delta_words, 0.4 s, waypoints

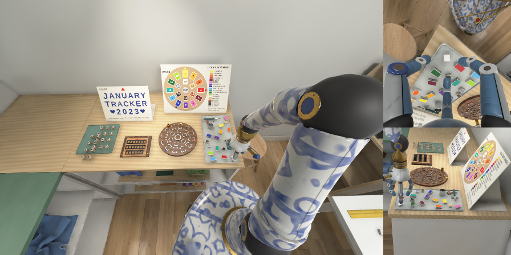R 221 682 310, 0 100 -1, -99 0 -13, 59, tips 0 -45 147, 29 17 147, -30 17 147. Base. Camera 745, 0 82 57, 100 0 0

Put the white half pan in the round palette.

R down 2 tipaway 0 close 26t500520499i490495499m510495499 B500500500
